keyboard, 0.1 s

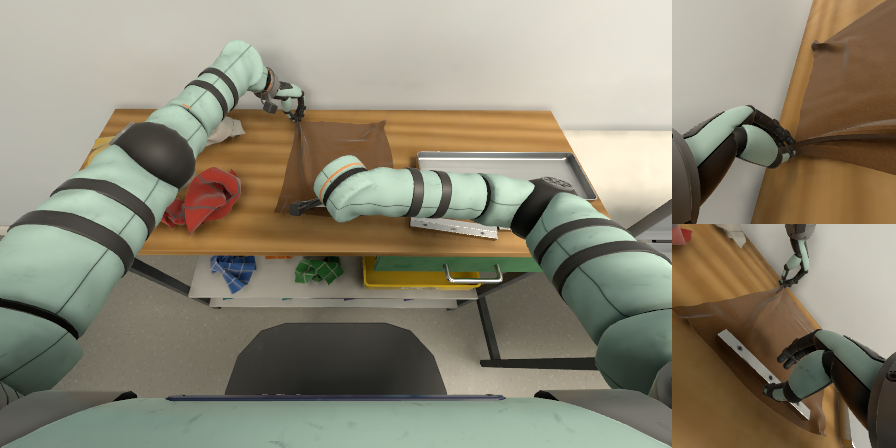R 3 469 311, 0 100 2, 0 -2 100, 33, tips 13 16 105, 18 62 105, 3 62 105. L -107 484 576, 2 100 2, -72 3 -70, 0, tips 12 -36 103, 18 -47 105, 3 -46 104. Base. Head 0 55. Camera 1355, 0 88 47, 100 0 0

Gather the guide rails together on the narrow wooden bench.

R> f4 x5 thumb 0 -3 1 index 0 1 1 middle 0 0 1
